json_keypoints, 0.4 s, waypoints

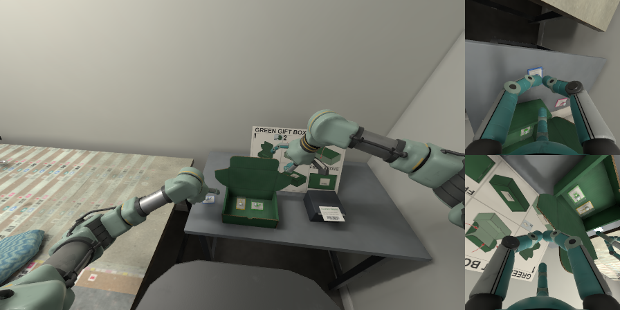R 585 -153 224, 32 19 -93, -27 96 10, 46, tips 0 -8 147, 7 4 147, -66 39 146. L 525 191 76, 46 9 -88, 66 64 40, 46, tips 0 8 147, 8 -5 147, -66 -38 147. Base. Head 6 41. Camera 110 8 680, 75 8 -66, 10 -99 0
{"right": {"points": [546.0, -175.4, 334.9, 593.7, -184.8, 220.3, 576.0, -121.2, 227.0], "thumb": [0.0, -8.3, 146.5], "index": [7.5, 4.4, 146.8], "middle": [-66.0, 38.6, 146.5]}, "left": {"points": [470.6, 179.9, 182.4, 547.1, 211.8, 89.5, 503.7, 169.6, 62.8], "thumb": [0.0, 8.0, 146.6], "index": [7.7, -4.7, 147.3], "middle": [-65.8, -38.2, 146.8]}, "base": [0.0, 0.0, 0.000], "head": [0.100, 0.720]}

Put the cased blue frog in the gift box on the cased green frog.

{"right": {"points": [546.2, -175.4, 335.0, 593.9, -185.0, 220.4, 576.2, -121.4, 227.0], "thumb": [0.0, -7.8, 147.2], "index": [6.4, 4.3, 147.3], "middle": [-66.0, 38.7, 146.4]}, "left": {"points": [484.5, 189.8, 125.7, 561.4, 221.4, 33.1, 518.4, 179.6, 6.4], "thumb": [0.0, 7.8, 146.5], "index": [8.0, -4.8, 147.0], "middle": [-65.8, -38.3, 146.8]}, "base": [0.1, 0.0, 0.000]}
